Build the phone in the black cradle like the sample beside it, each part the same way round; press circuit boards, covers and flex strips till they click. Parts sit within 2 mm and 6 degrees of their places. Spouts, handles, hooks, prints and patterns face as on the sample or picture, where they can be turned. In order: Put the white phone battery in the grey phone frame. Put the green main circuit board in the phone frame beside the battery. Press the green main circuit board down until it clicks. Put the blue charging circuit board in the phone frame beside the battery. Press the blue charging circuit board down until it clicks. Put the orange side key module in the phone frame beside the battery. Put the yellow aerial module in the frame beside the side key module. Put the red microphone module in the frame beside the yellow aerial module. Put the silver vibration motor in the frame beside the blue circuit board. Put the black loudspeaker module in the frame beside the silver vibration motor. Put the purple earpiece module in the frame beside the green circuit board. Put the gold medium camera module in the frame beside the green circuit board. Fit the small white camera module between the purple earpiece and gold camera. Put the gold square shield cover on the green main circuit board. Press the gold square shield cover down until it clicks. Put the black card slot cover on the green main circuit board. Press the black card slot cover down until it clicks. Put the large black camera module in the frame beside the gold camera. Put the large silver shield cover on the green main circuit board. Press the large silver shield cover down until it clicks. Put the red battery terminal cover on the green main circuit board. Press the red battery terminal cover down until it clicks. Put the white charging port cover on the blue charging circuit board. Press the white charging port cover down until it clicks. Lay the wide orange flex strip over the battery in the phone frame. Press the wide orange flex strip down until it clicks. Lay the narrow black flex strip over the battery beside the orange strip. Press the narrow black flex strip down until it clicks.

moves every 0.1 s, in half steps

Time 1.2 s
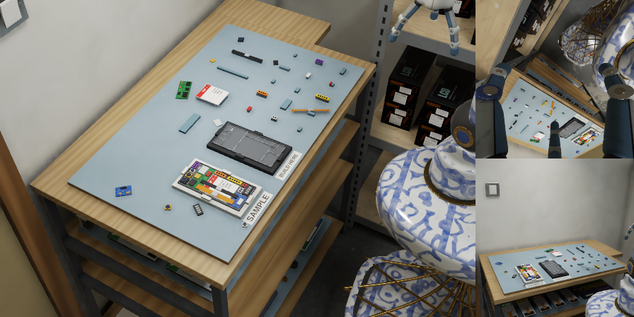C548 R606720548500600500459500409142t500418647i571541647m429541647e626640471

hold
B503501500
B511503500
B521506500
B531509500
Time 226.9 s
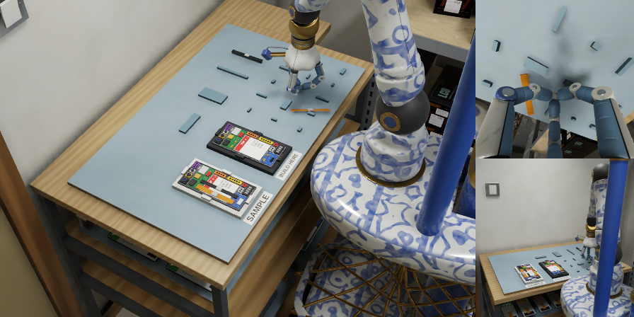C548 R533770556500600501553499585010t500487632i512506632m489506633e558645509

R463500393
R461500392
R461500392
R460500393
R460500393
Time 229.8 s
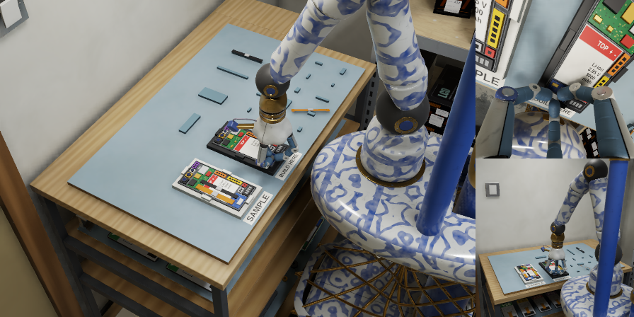C548 R512773499500600501553499585010t500487632i512506632m489506633e557643490

hold
R502500501
R500502500
hold
hold
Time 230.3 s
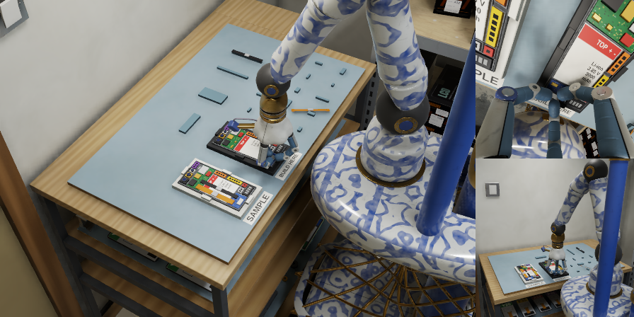C548 R513773499500600501553499585010t500487632i512506632m489505633e557643490

R500500500499502502500
hold
R500500500500500500500
hold
hold
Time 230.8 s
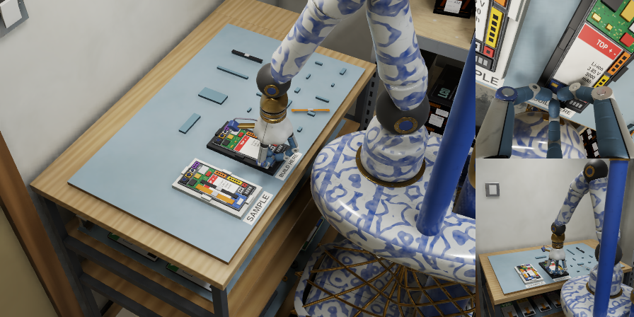C548 R512773499500600501553500585010t500487632i512506632m489505633e557643490

Rm502500499
Ri499500500m501500500
Rt500499500i501500500m499500500
Rt500498500i501501500m499501500
Ri502501500m498501500
Rm498502500
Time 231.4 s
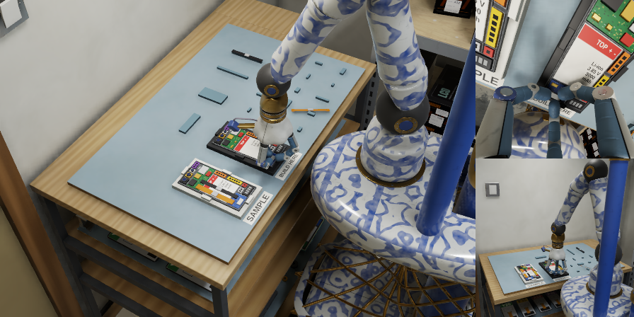C548 R512773499500600501553500585013t500485632i513507632m488506633e557643490

R502498501i501501500
R502496501t500499501
R502494501
R500494503
R500496503
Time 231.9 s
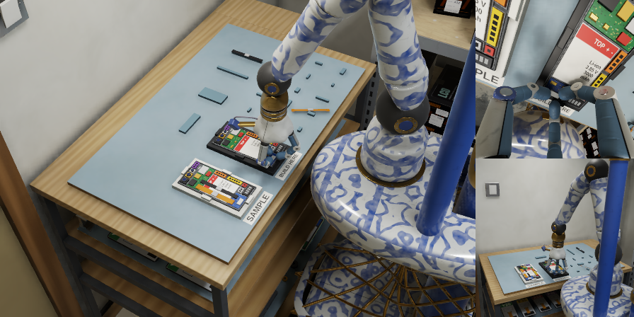C548 R513772500500600501553500585015t500484633i514507632m487508633e559642490

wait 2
Rt500503500i498499500m503499500
Rt500505500i496498500m504498500
R502502501t500505500m504497500
Rt500505500i496498500m504497500
R500506500t500505500i496498500m505497500
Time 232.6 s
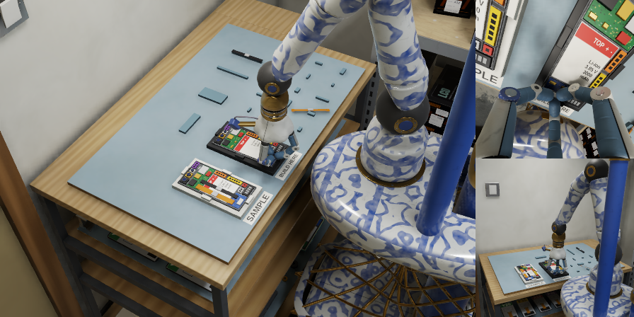C548 R513772500500600501553500585005t500490633i510505632m491505633e559642491

R500510500t500505500i496498500m505498500
R500514500t500504500i496498500m504498500
R500522500i496497500
R500526503t500503498i497498497m504497497
R500532503t500505497i493496495m507495495
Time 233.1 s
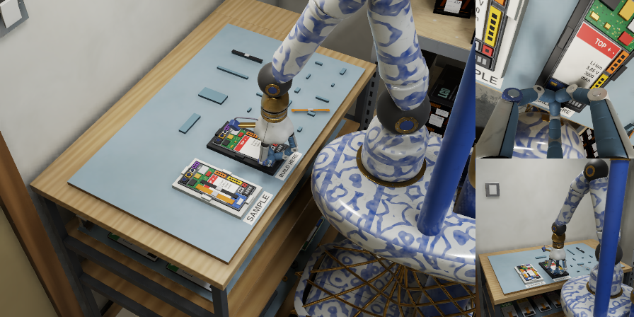C548 R513773499499600501553500585000t500493632i507504632m493505632e557643491

Rt500507496i491495493m510494493
Ri491495496m509495496
hold
hold
R500518500t500504500i492496497m508496497
R502510501t500500501i497498499m504498499
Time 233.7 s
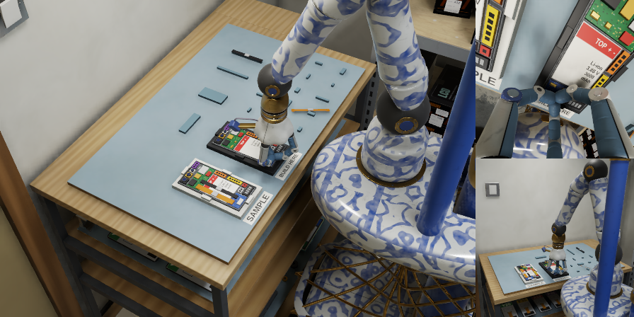C548 R513774500499600501553500585000t500494630i507504630m493504630e557643491

R502500501t500495503i502501502m498501502
R502492501t500494503i504502502m496503502
R500484500
R500480500t500497501
R500480500
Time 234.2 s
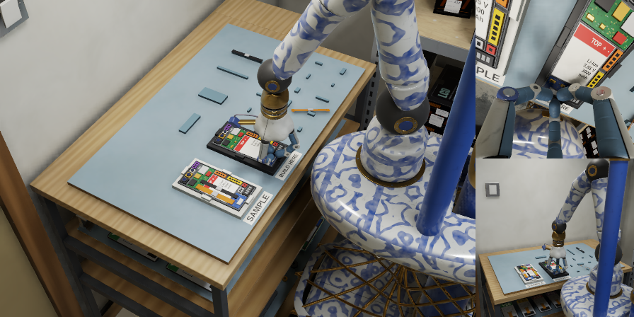C548 R513770500500600501553500585009t500488633i511506632m489506632e560642490

R500482500
hold
R500496500
hold
hold
R502500507t500497500i502502500m498501500
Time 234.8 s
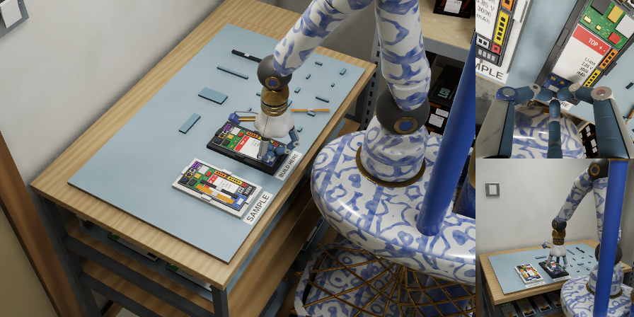C548 R513768500500600501553500585009t500487633i511506632m489506632e563641490

R506500518t500491500i507505500m493504500
R514500543500500503500t500486500i512507500m488507500
R523500567499500507500t500484501i515508501m485509501
R531500589501500508500t500486505i516509508m484509508
R535500606502500510500t500484512i516509514m484509514
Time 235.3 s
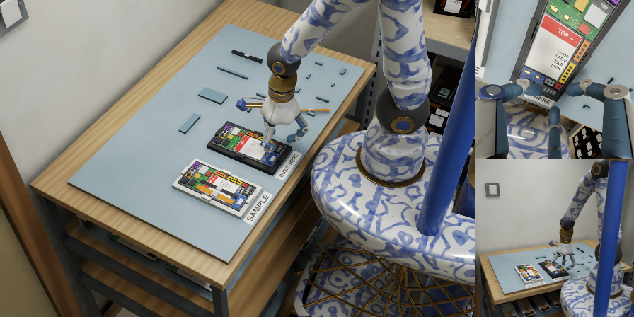C548 R517768513496600500553502585046t500469635i527515635m473516635e566641493

R537502610502500510500t500489512
R536502609501502511500
R533500599501502508500t500498502
R529500582502500507500
R519500556t500498500
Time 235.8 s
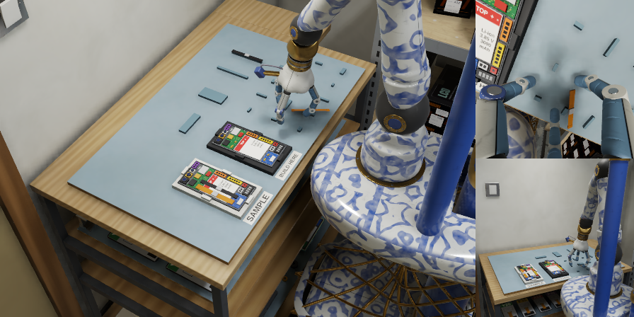C548 R526768539487599500553507585071t500457646i538522646m462522646e566642500

R509500530503500503500
R503500513502500501500
hold
hold
hold
R500502500
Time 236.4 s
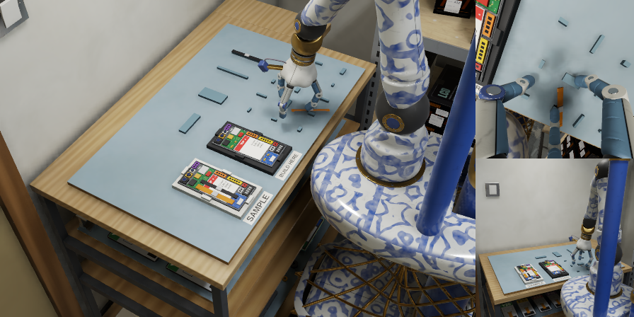C548 R527768543486599501553506585072t500456647i538522646m462522646e565642502

R500506500
R500508500
R500510500
R500508500
R500506500
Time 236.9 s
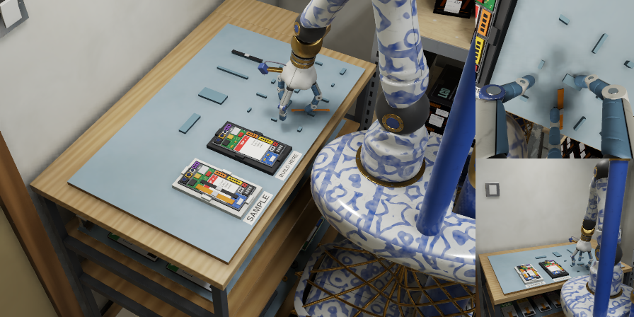C548 R527770543486599501553506585072t500456647i538522646m462522646e563642503

R499504504
R500502510
R502500520
R501498527
R501498524
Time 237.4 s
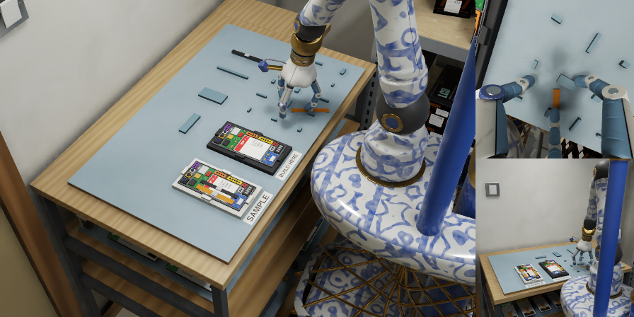C548 R527771546486599501553506585072t500456647i538522646m462522646e562643505

R500498516
R502496504
R500494497
R500494497
R504496498501502498500
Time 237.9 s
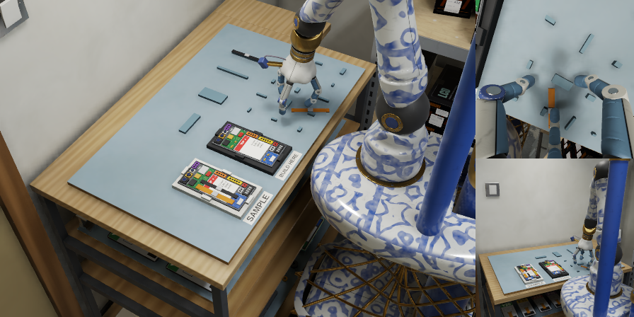C548 R527770548486599501553506585072t500456647i538522646m462522646e562643505

R527496499499502492500
R550496499498500483500
R561498501499500482500
R554500500499500482500
R534500499
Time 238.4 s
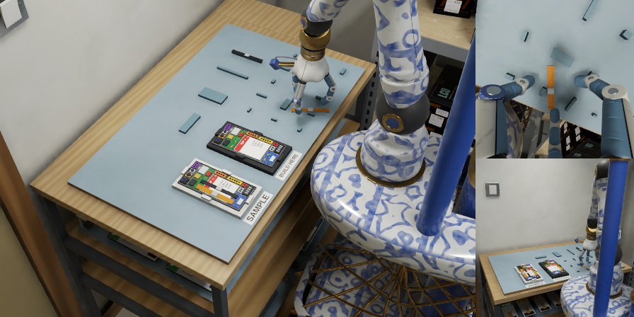C548 R539769548498600501554500584072t500456647i538522646m462522646e564642503

hold
R502500501
hold
hold
R500494500
R499488502501498498500
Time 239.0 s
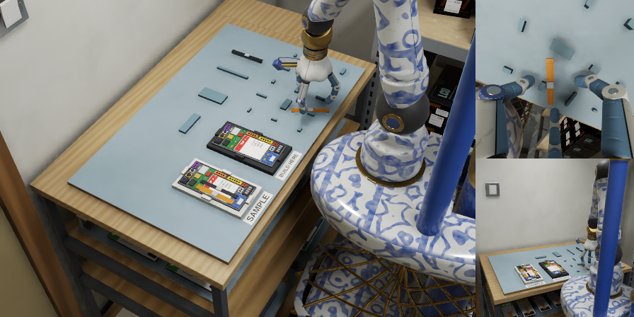C548 R540769548500600501554499584072t500456647i538522646m462522646e565642503

R495486506504484498500
R489488514510466498500
R480498525517440495500
R476512532519424492500
R480518525515442494500
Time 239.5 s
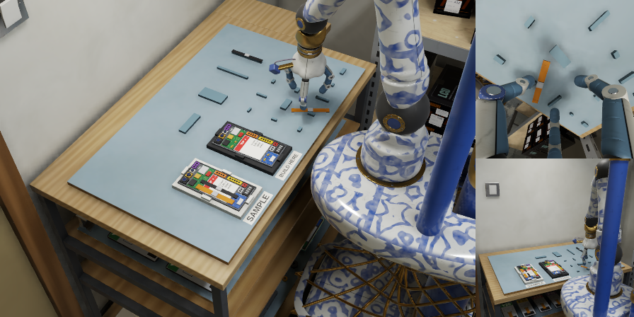C548 R537768553501599511517489598071t500456647i538522646m462522646e564642503

R490516512508472496500
hold
hold
hold
R500502500
R500506500499500502500
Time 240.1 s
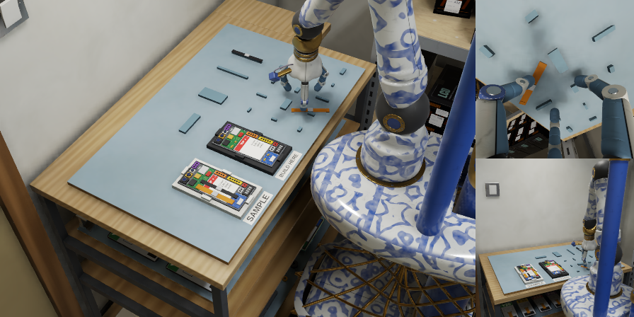C548 R535770555501599515505485599071t500456647i538522646m462522646e561643504

R500508500
R500508500
R500506500
R502506501
R501504508
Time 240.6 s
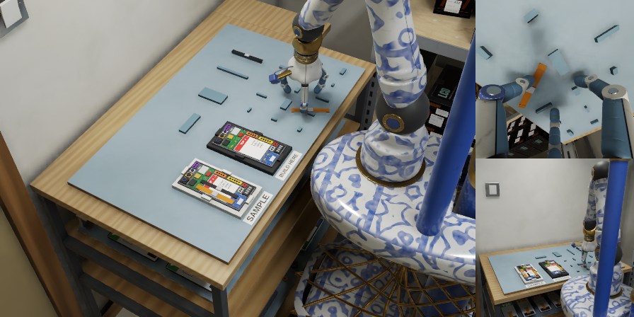C548 R536772555501599514505486599071t500456647i538522646m462522646e560644505

R500500516
R501500518
R502500517
R501496508
R500492500
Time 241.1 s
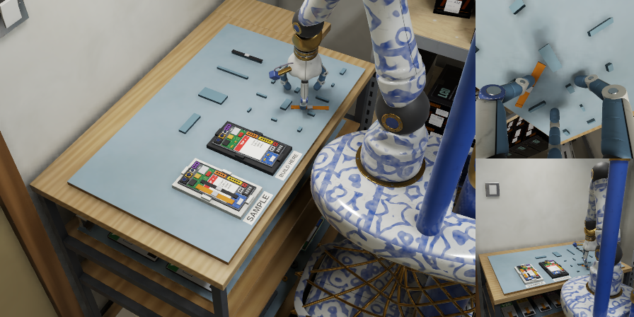C548 R536772558501599514505486599072t500456647i538522646m462522646e559644507

R500490497
R501490496499500502500
R508490481492500501500
R517490463484500500500
R521494458482502501500
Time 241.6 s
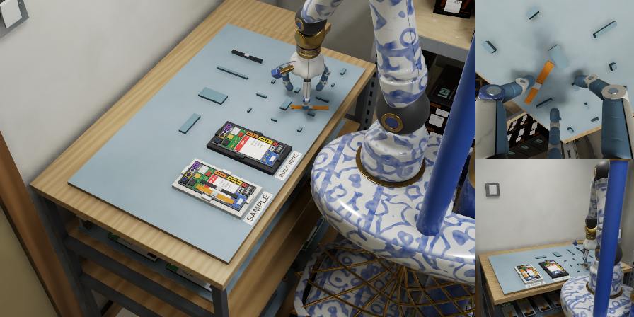C548 R537769554500600509505491599071t500456647i538522646m462522646e563643505

R520498462483502502500
R512500476489500501500
hold
hold
hold
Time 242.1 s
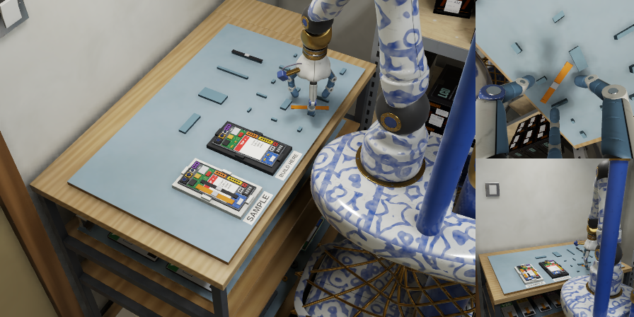C548 R540769548499600501505499600071t500456647i538522646m462522646e565642504

R502494501t500503497i498499497m502499497
R502488501t500507492i493496490m507496490
R500484500500496500500t500510489i490494487m510494487
R500486500500490500500t500511489i490495490m509495490
R500490500500472500500t500509493i491495495m509495495
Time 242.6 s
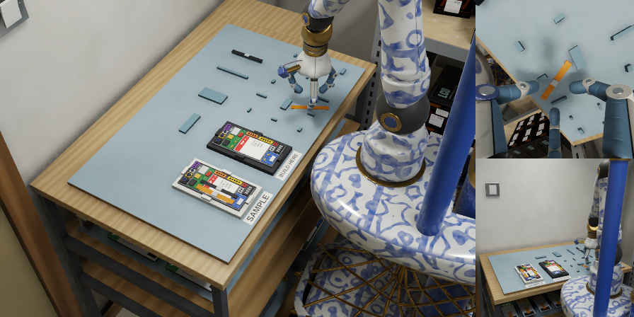C548 R540767549499600501502499600048t500467635i527516634m473516634e567642503

R500496500500454500500t500505497i497499498m503498498
R500500500500436500500t500503500i496498500m504498500
R500500500500424500500t500503500
R497500500500418500500t500495503i497498499m503498499
R499500502500418500500t500502500i499499500m501499500
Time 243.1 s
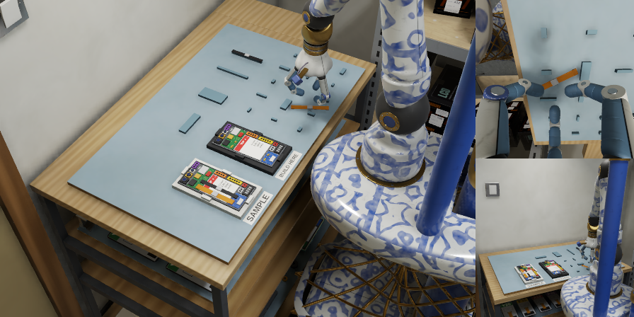C548 R540766549499600500447499585035t500473634i521513633m478513633e568642503

R499500502500418500500t500503499
R500502500501418498500
R498510499501420498500
R497520500500424500500
R499528502500440500500
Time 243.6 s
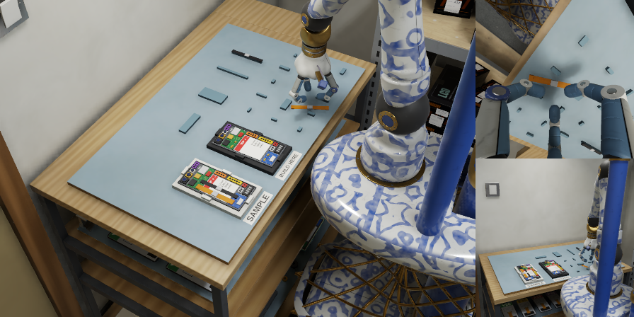C548 R540768549499600500404499528033t500475633i521512633m479512633e567642505

R500530500500458500500
R500526500500478500500
R500520500500492500500
R500510500500498500500
hold
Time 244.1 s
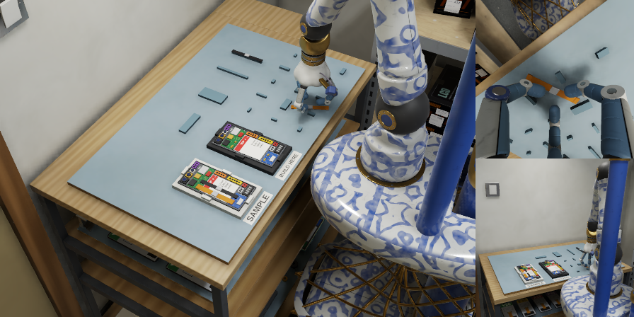C548 R540774549500600500400500508033t500475633i521512633m479512633e563644510

hold
R500502500t500502500i497498500m503499500
R500506500t500508500i492496500m508496500
R500510500t500511500i490494500m510494500
R498512499t500500499i498499499m502499499
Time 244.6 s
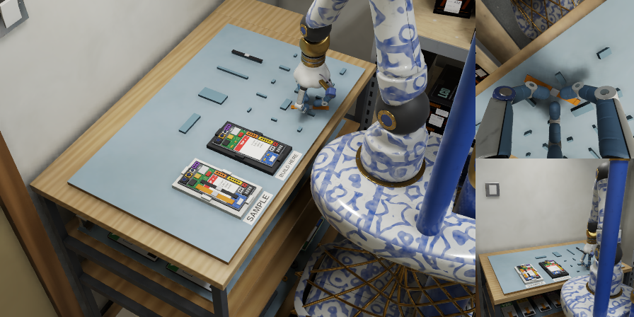C548 R540776549500600500400500508016t500484633i514508633m486508633e563644511

R498510499t500500499i498499498m502499498
R500508500t500503500i497498500m503498500
Rt500504501
Rt500504501
Rt500501499i498499499m501499499
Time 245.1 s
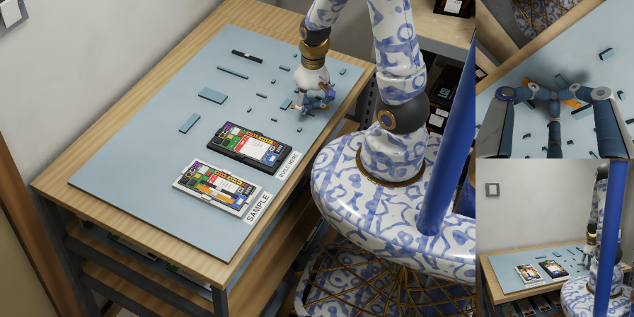C548 R539777549500600500400500508011t500486633i511507633m489507633e562645512

Rt500501499m501499499
hold
hold
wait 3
Rm502499498
R500498500i498499498
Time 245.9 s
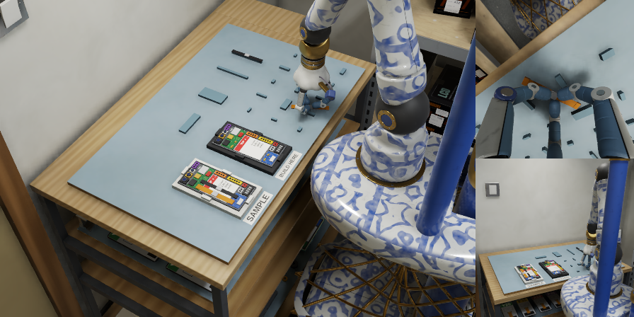C548 R539777549500600500400500508011t500485633i511507633m488506632e562645512

R500496500t500502499
R500494500
R500488500
R498482499
R495474496
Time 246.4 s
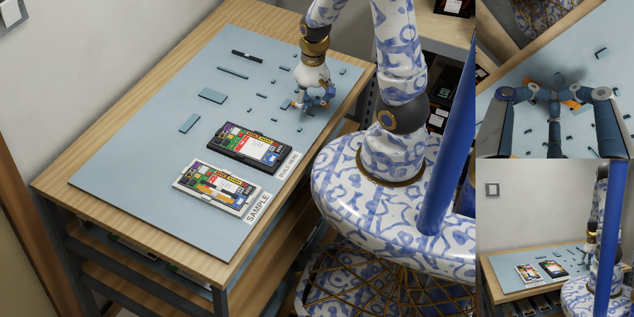C548 R539774548500600500400500509011t500486633i511507632m488507632e563644510

R490472490500502500500
R475476474500508500500
R457484455500514500500
R438492437498518499500
R428498427500520500500
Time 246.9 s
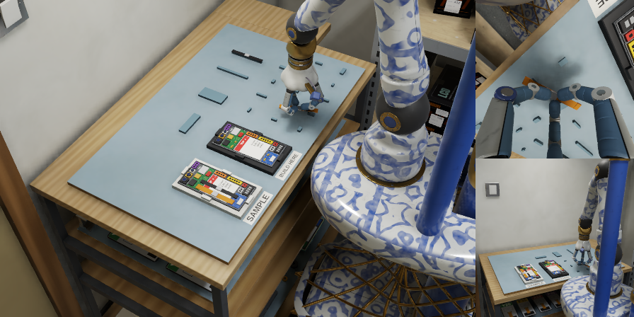C548 R529770538500600500402500519011t500486633i511507632m488507632e565642503

R423500420500522500500
R423500417499524502500
R422500419499524502500
R422500419499524502500
R423500420499522502500
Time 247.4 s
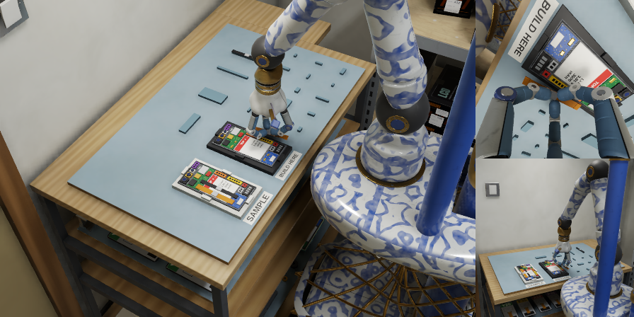C548 R509770517500600501408500539011t500486633i511507632m488507632e557643498

R428500427499520502500
R442502441499518502500
R460504460499512502500
R479504478499506502500
R492504491
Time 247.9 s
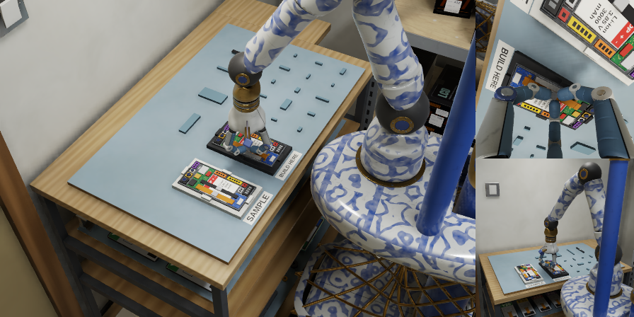C548 R498770505500600501413499549011t500486633i511507632m488507632e550645494

R498504499
hold
hold
hold
R500500500m502500500
R500504500
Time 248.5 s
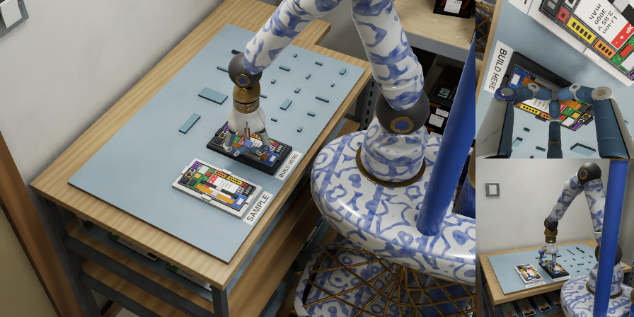C548 R498771505500600501413499549011t500486633i511507632m488507633e549646495

R500506500500502500500
R500508500
R500506500
R500504500
R500502500
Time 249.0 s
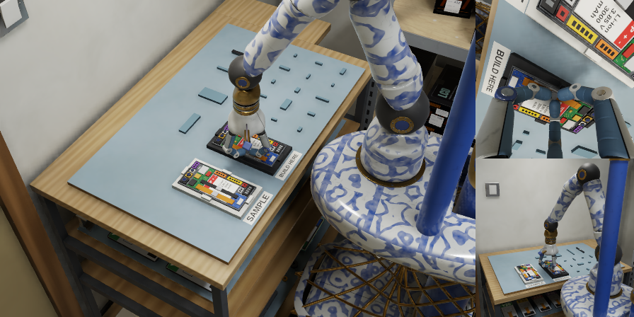C548 R498772505500600501413499550011t500486633i511507632m489507633e548646495

hold
hold
Rt500501499i498499499m502499499
Ri499500500m501500500
Rt500499500i501500500m499500500
Rt500498500i501501500m499501500
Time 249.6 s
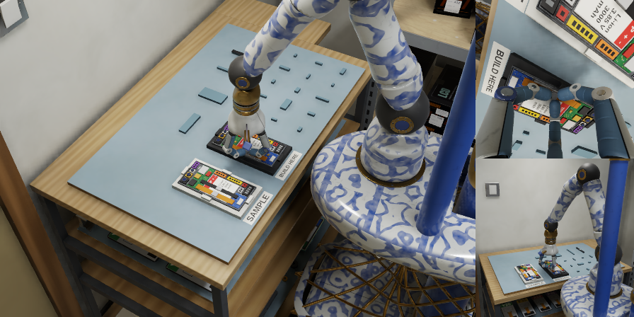C548 R498773505500600501413499550012t500486632i511507633m488507633e548646495

Rt500497500i502501500m498501500
Rt500498500i502501500m498501500
hold
R500496500
R502494501i501500500
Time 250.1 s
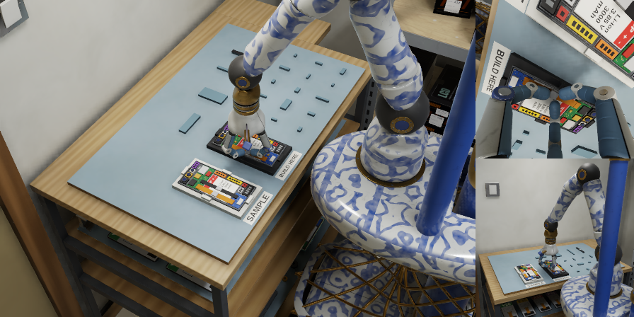C548 R498772505500600501413499550016t500483632i513508633m486508633e548646495

R502494501
hold
R500498500
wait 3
Rt500505500i496498500m505497499
hold
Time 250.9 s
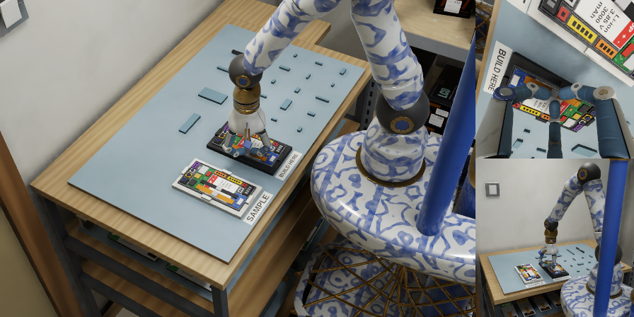C548 R498772505500600501413499550012t500486632i512507633m488507633e549646495

R500500500t500505500i496497500
Rt500504500i495497500m504497500
Rt500504500m504498500
Rt500504500i495498500m504498500
Rt500505500i495498500m504498500
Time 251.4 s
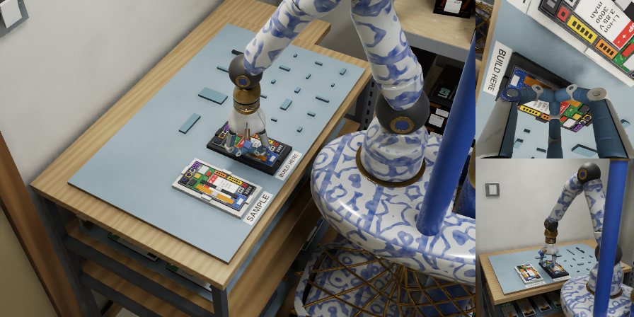C548 R498772505500600501413499550000t500492633i507504634m493504633e549646495

Rt500501500i498499499m501499499
R500500500t500503498i496497496m504497497
Ri495497496m505497497
R500502500
R500502500497500500500
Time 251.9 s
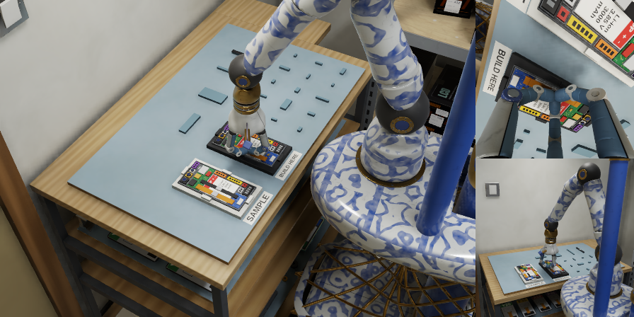C548 R498772505499600500413499550000t500492633i507504634m494504633e549646495

R500504500
R500508500500500500500
R500512500t500504497i494497496m506496496
R500518500t500507495i491495493m509495493
R501524498t500508495i489494492m510494492
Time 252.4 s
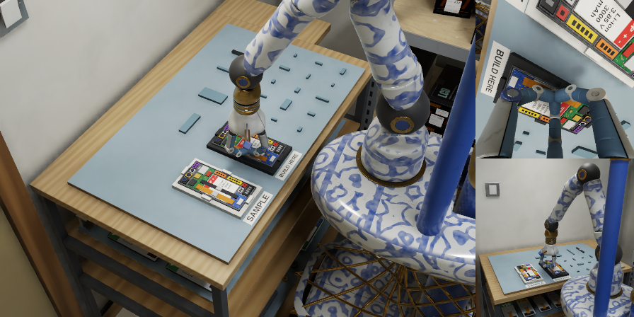C548 R497773505499600500414499550000t500493631i506503632m495503631e548646495

R501530498
R503530500
Rm510494495
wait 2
R503520500t500504498i492496496m507495496
R503510500t500496501i501501500m499500500
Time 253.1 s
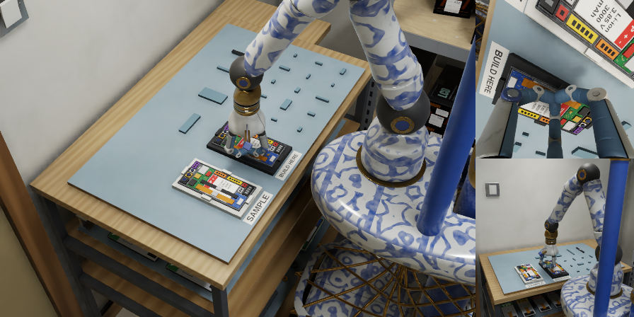C548 R497773505499600500414499550000t500493630i506503631m494503630e548646495

R503500500t500487502i511506502m489506502
R503490500t500484503i514509502m485508503
R500486500t500486502i515509502
R499486502i507504501m493504501
R499488504t500498500
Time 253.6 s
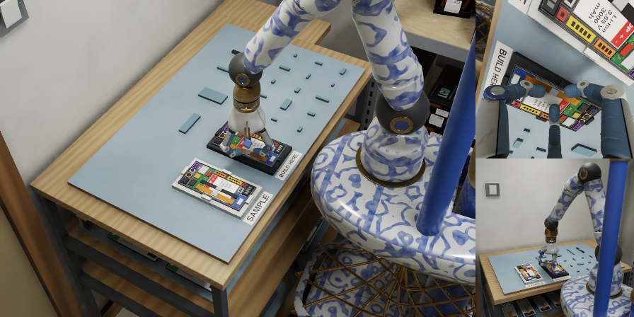C548 R498771505499600500413499550032t500476632i521512632m480511633e549646495

R501490514
R501494540t500501500
R500498567i499500500
R501502591500502500500
R501502607
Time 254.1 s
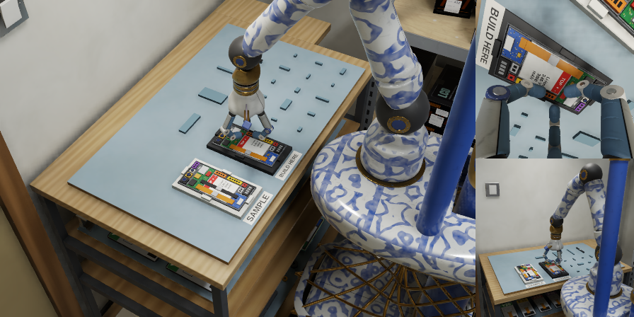C548 R498770521499600500414500551031t500476632i520512633m479512633e549646499

R504500613
R502500615
R501500617
R501502617
R502502615
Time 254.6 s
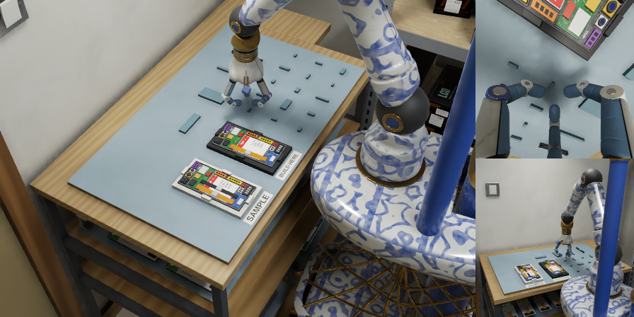C548 R498770551500600499414500551031t500477632i520512633m479512633e545651512

R503500618502502501500
R501500617
R501500617
R502502615
R502500615503502500500
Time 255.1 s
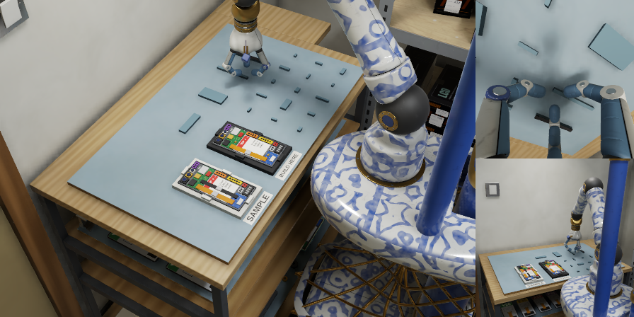C548 R499770581500600499414500552031t500477632i520512633m479512633e541660528

R502500612
R501502607
R502508584
R500512557
R500514528
